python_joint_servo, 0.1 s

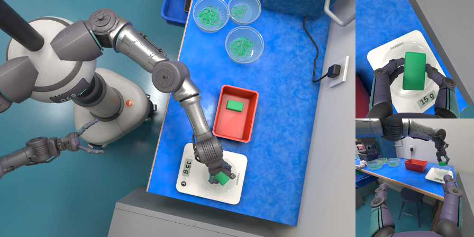R joints 130 29 21 143 -69 55 64, 260 -6 158, 33 94 -7, 94 -32 11, 83, tips 0 -50 96, 8 49 97, -8 49 97. L joints 102 24 57 40 110 49 -63, 561 245 100, 55 1 -84, 19 -98 11, 28, tips 0 19 96, 8 -19 96, -8 -20 97. Torso joints 213. Camera 444 152 1056, -11 8 -99, 53 85 1
right.servo_j([2.274, 0.515, 0.361, 2.502, -1.212, 0.962, 1.111])
right.gripper.move(0.083)
right.move_thumb(0.000, -0.050, 0.096)
right.move_index(0.008, 0.049, 0.097)
right.move_middle(-0.008, 0.049, 0.097)
left.servo_j([1.772, 0.418, 1.001, 0.697, 1.914, 0.850, -1.092])
left.gripper.move(0.028)
left.move_thumb(0.000, 0.019, 0.096)
left.move_index(0.008, -0.019, 0.096)
left.move_middle(-0.008, -0.020, 0.097)
torso.move(0.213)

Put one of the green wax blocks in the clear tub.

left.servo_j([1.756, 0.401, 1.015, 0.659, 1.926, 0.853, -1.125])
left.gripper.move(0.013)
left.move_thumb(0.000, 0.008, 0.092)
left.move_index(0.008, -0.010, 0.094)
left.move_middle(-0.008, -0.010, 0.094)
